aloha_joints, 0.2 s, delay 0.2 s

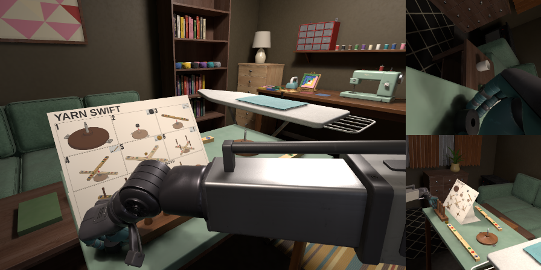R joints -43 83 150 -13 -41 -18, 620 493 19, 37 -21 -91, 50 87 0, 30, tips 15 24 122, 21 70 123, 4 69 123, -12 66 120, -28 68 108. Torso joints 543. Base. Camera 224 504 400, 80 -49 -36, -52 -85 0
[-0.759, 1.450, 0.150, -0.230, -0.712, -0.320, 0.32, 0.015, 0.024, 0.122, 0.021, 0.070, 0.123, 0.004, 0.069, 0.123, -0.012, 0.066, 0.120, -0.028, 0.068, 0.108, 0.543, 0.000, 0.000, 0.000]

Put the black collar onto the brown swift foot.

[-0.751, 1.500, 0.151, -0.214, -0.761, -0.342, 0.16, 0.016, 0.032, 0.120, 0.021, 0.065, 0.122, 0.004, 0.066, 0.122, -0.012, 0.062, 0.120, -0.028, 0.065, 0.108, 0.543, 0.000, 0.000, 0.000]
